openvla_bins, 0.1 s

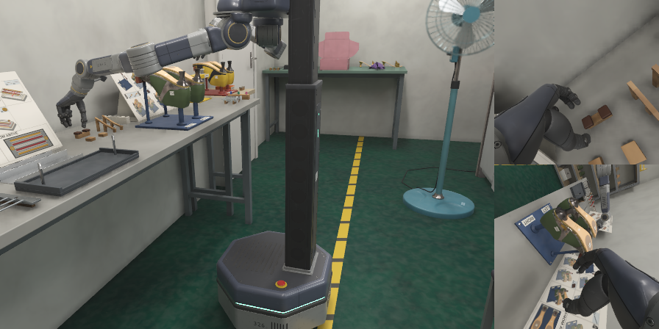R -234 -534 1837, -46 78 44, -32 31 -89, 58, tips 15 10 124, 24 84 125, 7 84 126, -10 40 66, -21 39 59. L -661 -157 1432, 2 95 32, 95 9 -31, 58, tips 15 -10 125, 24 -83 126, 6 -84 126, -10 -40 66, -22 -39 59. Base. Camera 1203, -3 -95 -32

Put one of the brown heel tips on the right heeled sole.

128 128 128 128 128 128 156 128 128 128 128 128 128 128 128 128 128 128 128 128 128 128 128 132 130 128 128 128 113 128 128 128 128 128 128 128 128 128 128 128 128 128 128 128 128 128 128
